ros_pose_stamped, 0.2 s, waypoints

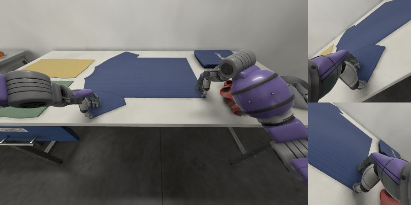R 621 -245 816, 0 -1 -100, 100 0 0, 44, tips 15 17 124, 21 76 125, 4 76 125, -12 77 122. L 492 262 816, 0 0 -100, -100 0 0, 44, tips 15 -18 124, 21 -76 125, 4 -76 125, -12 -77 122. Base. Head 0 46. Camera 205 0 1159, 70 0 -72, 0 -100 0
right_pose: {position: {x: 0.6208, y: -0.2450, z: 0.8163}, orientation: {x: 0.708, y: 0.706, z: -0.001, w: 0.002}}
right_gripper: {position: 0.0436}
right_thumb: {thumb_x: 0.0152, thumb_y: 0.0173, thumb_z: 0.1244}
right_index: {index_x: 0.0209, index_y: 0.0760, index_z: 0.1253}
right_middle: {middle_x: 0.0041, middle_y: 0.0758, middle_z: 0.1252}
right_ring: {ring_x: -0.0124, ring_y: 0.0771, ring_z: 0.1217}
left_pose: {position: {x: 0.4923, y: 0.2616, z: 0.8163}, orientation: {x: -0.707, y: 0.708, z: -0.001, w: 0.000}}
left_gripper: {position: 0.0438}
left_thumb: {thumb_x: 0.0150, thumb_y: -0.0177, thumb_z: 0.1244}
left_index: {index_x: 0.0209, index_y: -0.0765, index_z: 0.1253}
left_middle: {middle_x: 0.0041, middle_y: -0.0764, middle_z: 0.1250}
left_ring: {ring_x: -0.0124, ring_y: -0.0768, ring_z: 0.1216}
base: {forward: 0.0000, left: 0.0000, turn_left: 0.000}
head: {pan: -0.001, tilt: 0.800}

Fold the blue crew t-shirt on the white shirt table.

right_pose: {position: {x: 0.6208, y: -0.2450, z: 0.8150}, orientation: {x: 0.708, y: 0.706, z: -0.002, w: 0.002}}
right_gripper: {position: 0.0418}
right_thumb: {thumb_x: 0.0152, thumb_y: 0.0203, thumb_z: 0.1243}
right_index: {index_x: 0.0209, index_y: 0.0750, index_z: 0.1253}
right_middle: {middle_x: 0.0041, middle_y: 0.0751, middle_z: 0.1250}
right_ring: {ring_x: -0.0124, ring_y: 0.0721, ring_z: 0.1217}
left_pose: {position: {x: 0.4922, y: 0.2617, z: 0.8148}, orientation: {x: -0.707, y: 0.707, z: 0.000, w: 0.000}}
left_gripper: {position: 0.0426}
left_thumb: {thumb_x: 0.0150, thumb_y: -0.0197, thumb_z: 0.1244}
left_index: {index_x: 0.0209, index_y: -0.0763, index_z: 0.1250}
left_middle: {middle_x: 0.0041, middle_y: -0.0764, middle_z: 0.1252}
left_ring: {ring_x: -0.0124, ring_y: -0.0728, ring_z: 0.1216}
head: {pan: -0.004, tilt: 0.800}
